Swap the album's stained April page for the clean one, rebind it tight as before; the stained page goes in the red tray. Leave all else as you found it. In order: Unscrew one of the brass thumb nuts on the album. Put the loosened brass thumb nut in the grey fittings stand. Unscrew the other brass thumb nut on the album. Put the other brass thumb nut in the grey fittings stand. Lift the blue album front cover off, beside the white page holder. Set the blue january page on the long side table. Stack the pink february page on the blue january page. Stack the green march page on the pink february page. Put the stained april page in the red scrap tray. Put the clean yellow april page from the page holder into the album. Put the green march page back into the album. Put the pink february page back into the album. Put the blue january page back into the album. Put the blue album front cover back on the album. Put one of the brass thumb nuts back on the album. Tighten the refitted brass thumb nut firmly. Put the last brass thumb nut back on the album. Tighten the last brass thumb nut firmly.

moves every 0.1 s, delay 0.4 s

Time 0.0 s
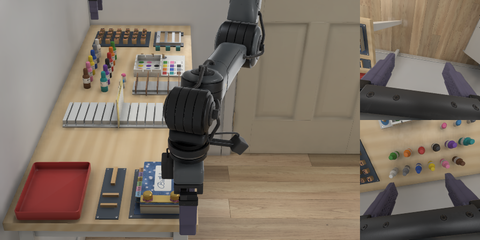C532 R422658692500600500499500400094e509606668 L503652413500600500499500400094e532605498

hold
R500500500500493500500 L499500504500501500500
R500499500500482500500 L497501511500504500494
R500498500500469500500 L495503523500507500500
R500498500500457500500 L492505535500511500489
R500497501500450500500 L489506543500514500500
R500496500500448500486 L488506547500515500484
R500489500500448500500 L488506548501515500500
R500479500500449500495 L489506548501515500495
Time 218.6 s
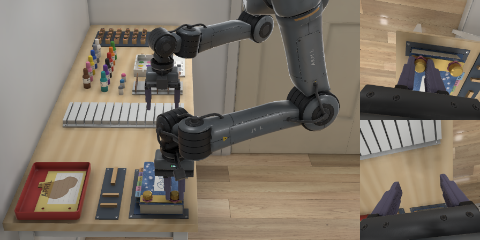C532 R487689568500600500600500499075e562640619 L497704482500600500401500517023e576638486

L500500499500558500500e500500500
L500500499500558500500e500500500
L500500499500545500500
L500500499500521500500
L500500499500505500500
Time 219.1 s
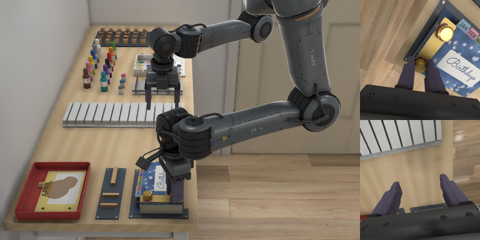C532 R487689568500600500600500499075e562640619 L497704483500600500473500596023e576637485

hold
hold
L500500499500500500510
L500500499500500500508
hold
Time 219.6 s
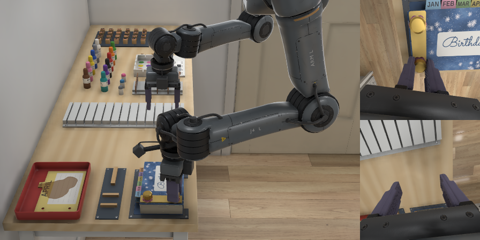C532 R487689568500600500600500499075e562640619 L497704483500600500525500597023e575638484

hold
hold
hold
L500500501500486500500
L500500501500462500500
L500500501500447500500
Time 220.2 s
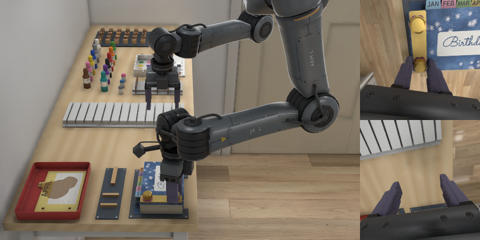C532 R487689568500600500600500499075e562640619 L497704482500600500525500597031e575638484

L500500500500442500500
L500500499500442500500
L500500500500442500500
L500500500500442500500
L500499500500442500500
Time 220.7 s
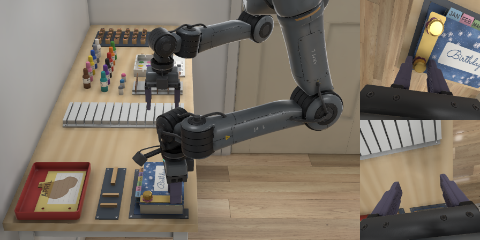C532 R487689568500600500600500499075e562640619 L497704483500600500476500597031e578637486

L500499500499442500500
L500500500499442500500
L500500499500442500500
L500500500500442500500
L500500500500443500500
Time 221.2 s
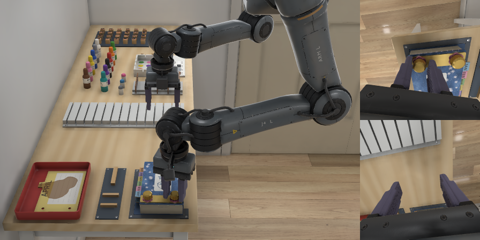C532 R487689568500600500600500499075e562640619 L496704483500600501402500520031e583635488

L500500499499442500500
L500500500499442500500
L500500500500442500500
L500500500500442500500
L500500500500442500500e490504499
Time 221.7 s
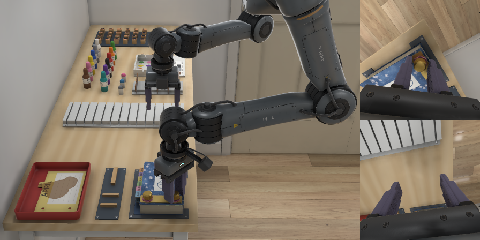C532 R487689568500600500600500499075e562640619 L497704483500600501439500421031e586634487

L500500499500442500500
L499500501500442500500
L500500500500442499500
L500500499500442499500
L500501499500442500500
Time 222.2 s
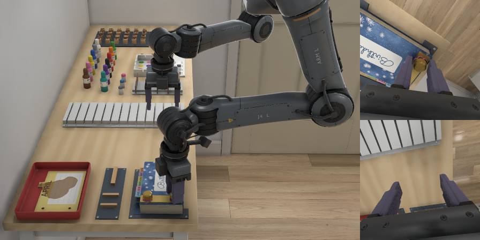C532 R487689568500600500600500499075e562640619 L497704482499600500545500411031e584635486

L500500500500442500500e492503502
L500500501500442499500e498501496
L500500499500442499500e500501496
L501500500500442500500e500500500
L500500501500441500500e500501500
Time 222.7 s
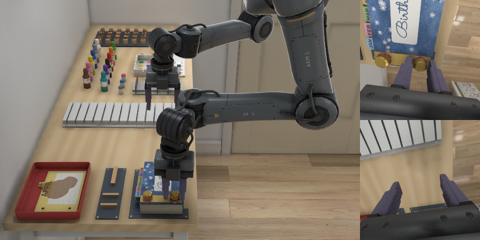C532 R487689568500600500600500499075e562640619 L497704482499600500600501502031e577637487

L500500500500441500500e501500499
L500500499500442500500e500500500
L500500500500442500500e499500500
L500500500500441500500e497501501
L500500500500455500469
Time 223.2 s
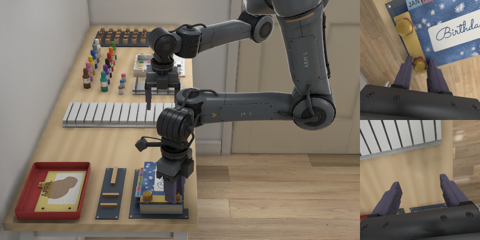C532 R487689568500600500600500499075e562640619 L497704483500600500541500591031e576637486

L500500500500479500500
hold
hold
hold
hold
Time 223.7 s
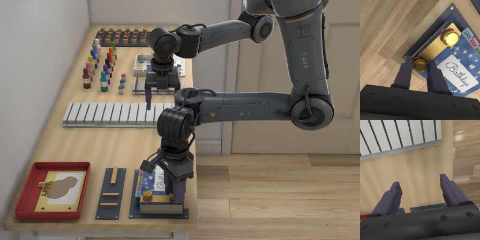C532 R487689568500600500600500499075e562640619 L497704482499600500442500582031e575638487

L500500500500514500500
L500500500500537500500
L500500500500553500500e515494495
L500500499500558500500
L500500499500559500500
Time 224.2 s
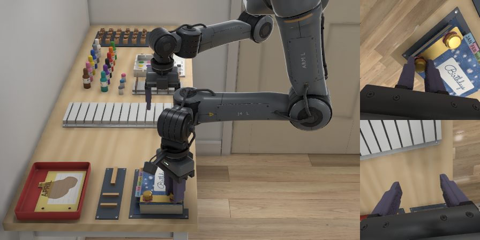C532 R487689568500600500600500499075e562640619 L497704483500600500439500579023e574638487

L500500499500559500500
L500500499500559500500
L500500499500558500500
L500500499500558500500
L500500499500558501500
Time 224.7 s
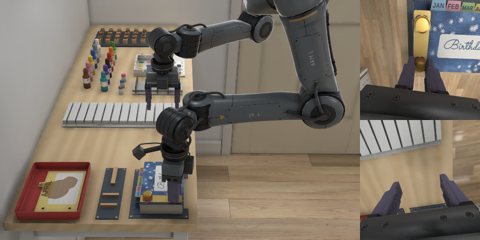C532 R487689568500600500600500499075e562640619 L497704483500600500527500596023e581636486

L499500499500559501500
L499500499500559500500
L499500499500558501500
L499500499500558501500
L499500499500558501500
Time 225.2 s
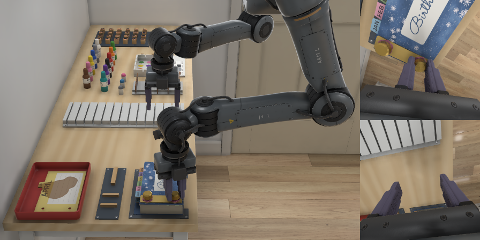C532 R487689568500600500600500499075e562640619 L497704483500600501598500517023e585634486

L499500499500558501500
L499500499500558501500
L499500499500558501500
L499500499500558501500
L499500499500558500500e488505497
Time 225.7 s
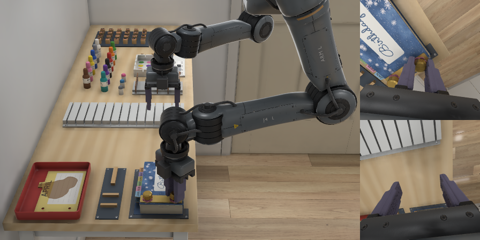C532 R487689568500600500600500499075e562640619 L497704483500600501558500419023e586634487

L499500500500559500500
L499500500500559500500
L499500500500558501500
L499500499500558500500
L499500499500558500500e492504497
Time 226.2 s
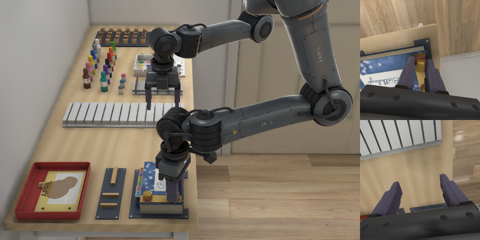C532 R487689568500600500600500499075e562640619 L497704483500600500452500412023e582635487

L499500499500558501500e499501498
L499500500500558501500e501500497
L499500500500559500500e501500498
L500500500500560500500e500500497
L500500500500559500500e501500498
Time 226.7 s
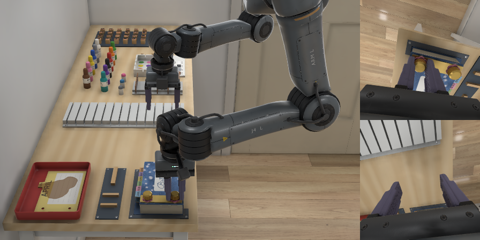C532 R487689568500600500600500499075e562640619 L497704483500600500400500506023e576637485

L500500500500554500500e501500499
L500500500500545500500e499501499
L500500499500534500500e499501499
L500500499500524500500
L500500499500516500500e501500499
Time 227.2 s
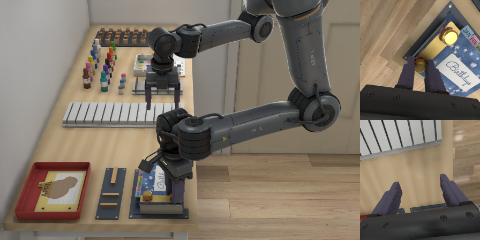C532 R487689568500600500600500499075e562640619 L496704482500600500461500592024e576637484

L500500499500512500500
L500500499500507500500
L500500499500503500500
hold
hold
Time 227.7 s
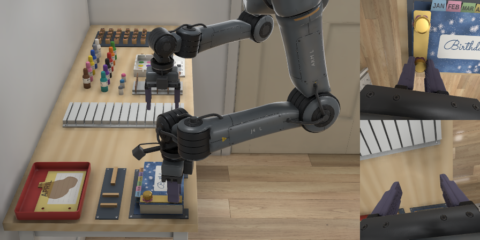C532 R487689568500600500600500499075e562640619 L497704483500600500518500598023e576637484

L500500499500501500513
hold
hold
hold
hold
hold
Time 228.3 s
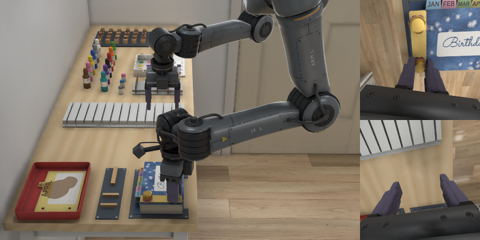C532 R487689568500600500600500499075e562640619 L497704483500600500524500597023e576637484

hold
hold
L500497500500488500500
L500494500500474500500
L501491501500461500500
L499487500500452500505
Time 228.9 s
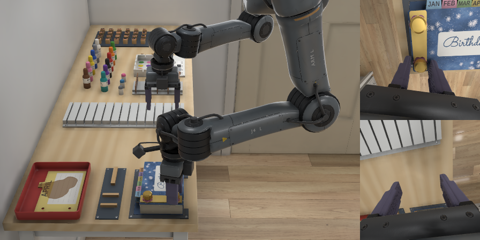C532 R487689568500600500600500499075e562640619 L497704482500600500525500597036e576637484

L496482500500447500500
L492478500499446500514e503497517
L488474500499446500500e504498504
L485472500500446500516e500501496
L485472500500448500500e494503494
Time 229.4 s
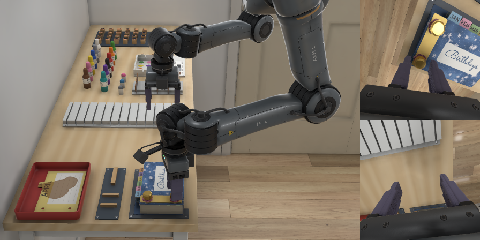C532 R487689568500600500600500499075e562640619 L496700482500600501470499595036e578636494

L486473500500451500503e490505493
L490479500500463500500
L493487500500476500500
L496494500500488499500
hold
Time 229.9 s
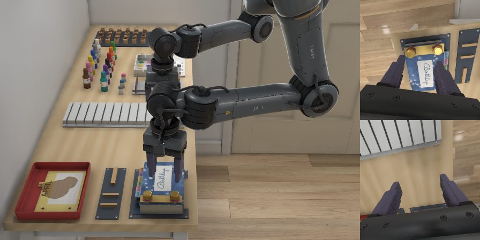C532 R487689568500600500600500499075e562640619 L490686483500600500402500522057e578636497

L500500500500500500500
hold
hold
hold
hold
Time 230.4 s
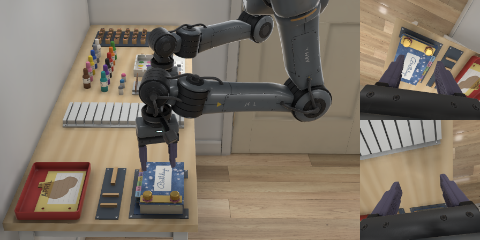C532 R487689568500600500600500499075e562640619 L486679483500600500402500481060e574637495

hold
hold
hold
hold
hold
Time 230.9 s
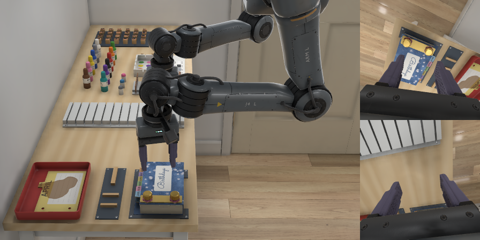C532 R487689568500600500600500499075e562640619 L487679483500600500402500481060e575637496

hold
hold
hold
hold
hold
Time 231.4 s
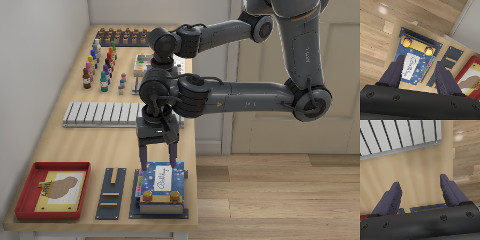C532 R487689568500600500600500499075e562640619 L487679483500600500402500481060e575637496

done
